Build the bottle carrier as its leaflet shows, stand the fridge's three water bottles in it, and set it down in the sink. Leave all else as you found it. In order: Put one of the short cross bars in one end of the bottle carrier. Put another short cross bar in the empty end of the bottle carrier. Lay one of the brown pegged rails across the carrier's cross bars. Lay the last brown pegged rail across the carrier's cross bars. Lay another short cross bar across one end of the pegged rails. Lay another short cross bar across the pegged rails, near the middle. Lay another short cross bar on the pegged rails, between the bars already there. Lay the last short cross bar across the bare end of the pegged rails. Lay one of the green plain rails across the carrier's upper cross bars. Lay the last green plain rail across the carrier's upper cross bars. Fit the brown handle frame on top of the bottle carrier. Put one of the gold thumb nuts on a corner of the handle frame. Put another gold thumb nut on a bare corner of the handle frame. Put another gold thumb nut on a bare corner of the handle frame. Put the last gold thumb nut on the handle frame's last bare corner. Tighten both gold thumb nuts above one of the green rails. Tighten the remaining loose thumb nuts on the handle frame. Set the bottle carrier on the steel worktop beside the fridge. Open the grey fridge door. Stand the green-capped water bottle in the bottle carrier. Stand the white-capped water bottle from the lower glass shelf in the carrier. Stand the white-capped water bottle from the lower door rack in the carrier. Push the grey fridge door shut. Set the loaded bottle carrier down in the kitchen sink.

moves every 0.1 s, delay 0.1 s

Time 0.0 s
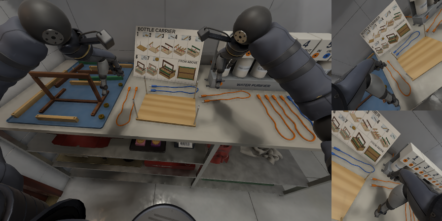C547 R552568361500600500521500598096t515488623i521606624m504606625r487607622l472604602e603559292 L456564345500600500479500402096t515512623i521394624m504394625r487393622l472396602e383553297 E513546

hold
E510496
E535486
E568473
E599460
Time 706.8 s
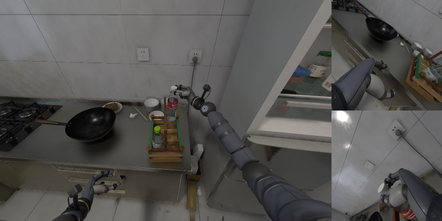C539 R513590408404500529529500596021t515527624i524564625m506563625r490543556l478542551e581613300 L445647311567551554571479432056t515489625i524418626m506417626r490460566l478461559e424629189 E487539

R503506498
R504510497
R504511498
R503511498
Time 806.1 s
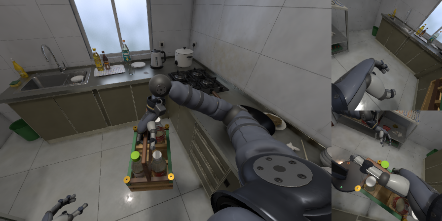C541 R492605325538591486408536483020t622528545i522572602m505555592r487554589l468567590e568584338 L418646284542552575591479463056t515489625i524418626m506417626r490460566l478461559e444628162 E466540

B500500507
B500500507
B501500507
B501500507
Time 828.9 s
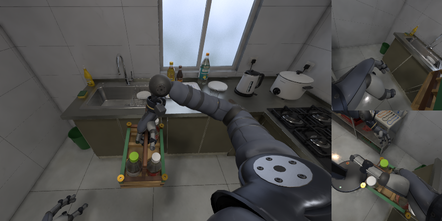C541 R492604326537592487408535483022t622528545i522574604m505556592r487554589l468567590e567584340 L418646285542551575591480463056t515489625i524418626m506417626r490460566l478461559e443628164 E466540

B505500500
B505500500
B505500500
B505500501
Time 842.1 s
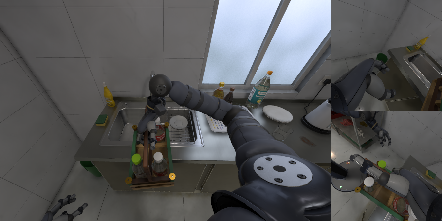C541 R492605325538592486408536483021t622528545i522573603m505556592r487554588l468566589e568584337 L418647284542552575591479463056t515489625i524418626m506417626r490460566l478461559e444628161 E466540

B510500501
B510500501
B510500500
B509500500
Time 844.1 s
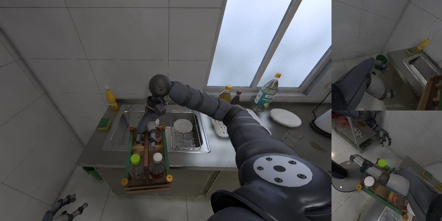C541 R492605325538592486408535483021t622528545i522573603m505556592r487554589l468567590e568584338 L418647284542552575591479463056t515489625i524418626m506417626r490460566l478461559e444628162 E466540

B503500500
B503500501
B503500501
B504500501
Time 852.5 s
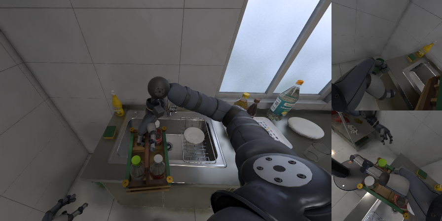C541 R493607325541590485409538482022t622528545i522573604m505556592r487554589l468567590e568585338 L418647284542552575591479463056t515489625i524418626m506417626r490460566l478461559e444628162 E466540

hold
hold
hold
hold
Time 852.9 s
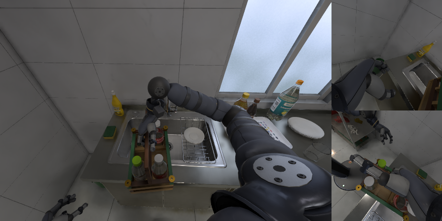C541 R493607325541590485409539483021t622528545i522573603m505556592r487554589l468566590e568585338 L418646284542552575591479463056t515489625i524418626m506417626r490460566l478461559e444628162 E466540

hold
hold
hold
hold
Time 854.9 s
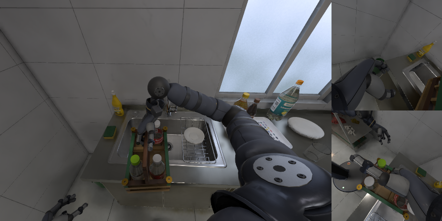C541 R492607325540590482409539489021t622528545i522573603m505556592r487554589l468567590e568585338 L418647284542552575591479463056t515489625i524418626m506417626r490460566l478461559e444628162 E466540

R491490504502520505500
R490490503502521504500
R490490503502521504500
R490490503502520505500
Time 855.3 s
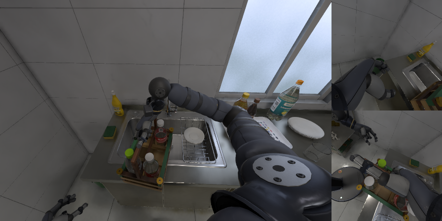C541 R488608327533590472409538514022t622528545i522573604m505556592r487554589l468566590e568585337 L418646284542552575591479463056t515489625i524418626m506417626r490460566l478461559e444628162 E466540

R490490503502520505500
R491491503503521504500
R491491503503521504500
R492490504503520503500
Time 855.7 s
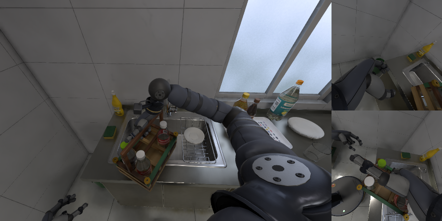C541 R484608328522590462417538541021t622528545i522573604m505556592r487554589l468566590e568586337 L418647284542552575591479463056t515489625i524418626m506417626r490460566l478461559e444628162 E466540

R492490504504520503500
R491490504504521503500
R492490504504521503500
R493490509504520503500
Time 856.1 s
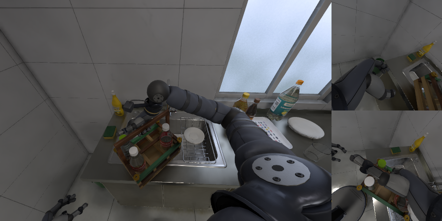C541 R480608330510590457433538564022t622528545i522574604m505556592r487554588l468566590e567587337 L418647284542552575591479463056t515489625i524418626m506417626r490460566l478461559e444628162 E466540

R494490514504520502500
R495490522504520502500
R496489528504520502500
R498489533504518501500
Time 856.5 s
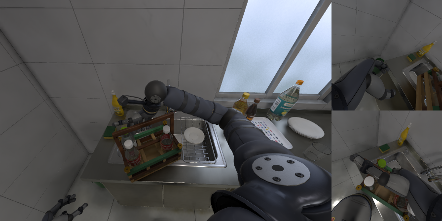C541 R476608336496589455454538580021t622528545i522573603m505556592r487554588l468566590e565588337 L418647284542552575591479463056t515489625i524418626m506417626r490460566l478461559e444628162 E466540

R499489536505515501500
R500489536505512501500
R501488536505511501500
R501487535505511500500
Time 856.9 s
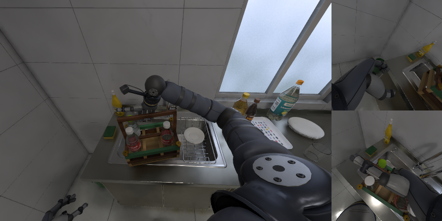C541 R475609351485589457474538588022t622528545i522574604m505556592r487554588l468566590e563587338 L418647284542552575591479463056t515489625i524418626m506417626r490460566l478461559e444628162 E466540

R501487534505511500500
R501488530505510500500
R501487525505508500500
R501486517505506500500
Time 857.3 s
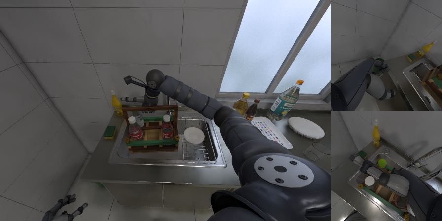C541 R475609366478589460488539591022t622528545i522574604m505556592r487554588l468566590e560586339 L418647284542552575591479463056t515489625i524418626m506417626r490460566l478461559e444628161 E466540

R501486510505504500500
R501487503
hold
R501487498
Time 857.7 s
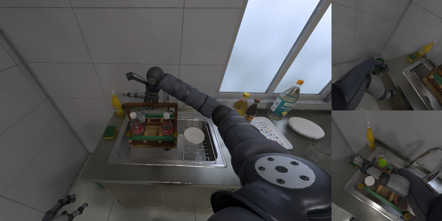C541 R474609372475589461493539592022t622528545i522574604m505556592r487554588l468566590e559585339 L418647284542552575591479463056t515489625i524418626m506417626r490460566l478461559e444628161 E466540

hold
hold
hold
hold
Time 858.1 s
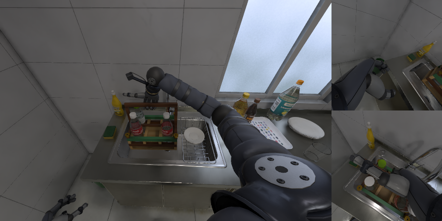C541 R474609372475589461493538592022t622528545i522574604m505556592r487554588l468566590e559585339 L418647284542552575591479463056t515489625i524418626m506417626r490460566l478461559e444628162 E466540

hold
hold
hold
hold
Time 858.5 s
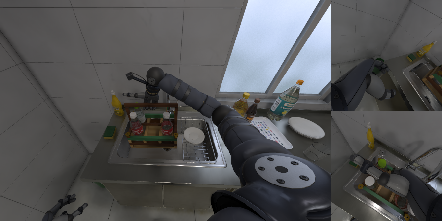C541 R474609372475589461493538592022t622528545i522574604m505556592r487554588l468566590e559585339 L418647284542552575591479463056t515489625i524418626m506417626r490460566l478461559e444628161 E466540

hold
hold
hold
hold
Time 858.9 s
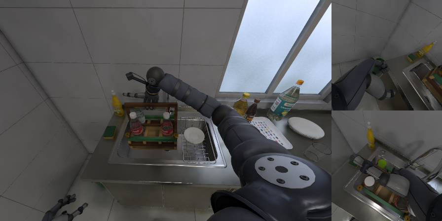C541 R474609372475589461493538592022t622528545i522574604m505556592r487554588l468566590e559585339 L418647284542552575591479463056t515489625i524418626m506417626r490460566l478461559e444628162 E466540

hold
hold
hold
hold
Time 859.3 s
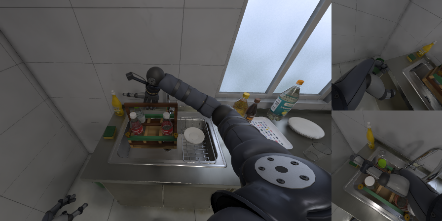C541 R474609372475589461493538592022t622528545i522574604m505556592r487554588l468566590e559585339 L418647284542552575591479463056t515489625i524418626m506417626r490460566l478461559e444628161 E466540

hold
hold
hold
hold
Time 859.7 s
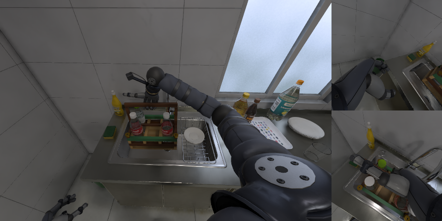C541 R474609372475589461493538592022t622528545i522574604m505556592r487554588l468566590e559585339 L418647284542552575591479463056t515489625i524418626m506417626r490460566l478461559e444628161 E466540

hold
hold
hold
hold
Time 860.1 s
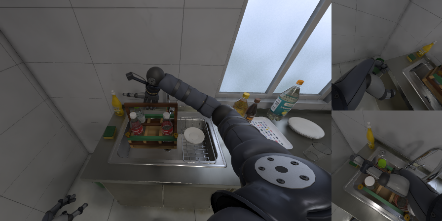C541 R474609372475589461493538592022t622528545i522574604m505556592r487554588l468566590e559585339 L418647284542552575591479463056t515489625i524418626m506417626r490460566l478461559e444628161 E466540

hold
hold
hold
hold
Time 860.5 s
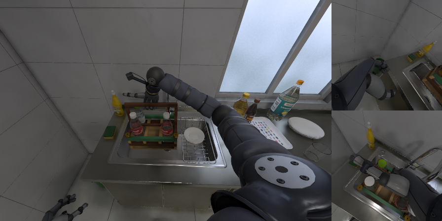C541 R474609372475589461493538592022t622528545i522574604m505556592r487554588l468566590e559585339 L418647284542552575591479463056t515489625i524418626m506417626r490460566l478461559e444628161 E466540

hold
hold
hold
hold
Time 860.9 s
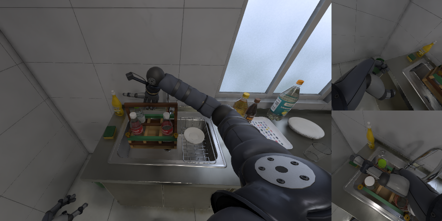C541 R474609372475589461493538592022t622528545i522574604m505556592r487554588l468566590e559585339 L418647284542552575591479463056t515489625i524418626m506417626r490460566l478461559e444628161 E466540

hold
hold
hold
hold
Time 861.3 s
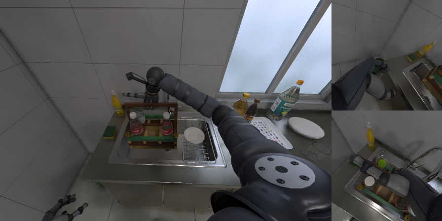C541 R474609372475589461493538592022t622528545i522574604m505556592r487554588l468566590e559585339 L418647284542552575591479463056t515489625i524418626m506417626r490460566l478461559e444628161 E466540

hold
hold
hold
hold
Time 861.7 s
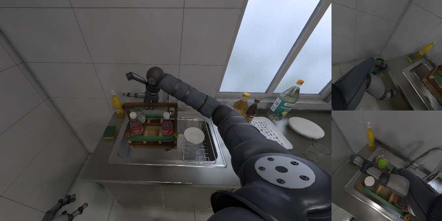C541 R474609372475589461493538592022t622528545i522574604m505556592r487554588l468566590e559585339 L418647284542552575591479463056t515489625i524418626m506417626r490460566l478461559e444628161 E466540

R501488498
R502491498
R502495499505500501500
R503501500505499502500
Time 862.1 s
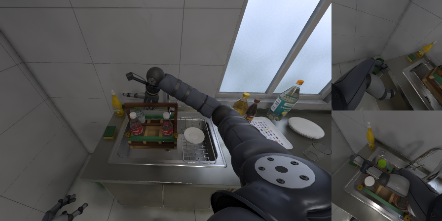C541 R474609372475589461493538592022t622528545i522574604m505556592r487554588l468566590e559586339 L418647284542552575591479463056t515489625i524418626m506417626r490460566l478461559e444628161 E466540

R503506500
R503512500504500500500
R502517500504500500500e507504497
R502519500
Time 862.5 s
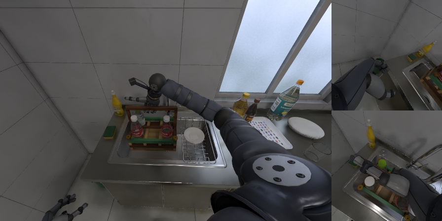C541 R475616372473588461491538592022t622528545i522574604m505556592r487554588l468566589e562589337 L418647284542552575591479463056t515489625i524418626m506417626r490460566l478461559e444628161 E466540

R502518500
R502518499
R501518499
R501518500
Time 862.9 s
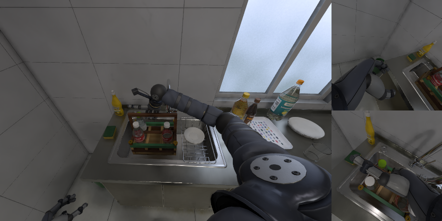C541 R475629373473588461491538592022t622528545i522574604m505556592r487554588l468566589e563593335 L418646284542552575591479463056t515489625i524418626m506417626r490460566l478461559e444628161 E466540

R501518500
R502519500
R502518500
R502517500
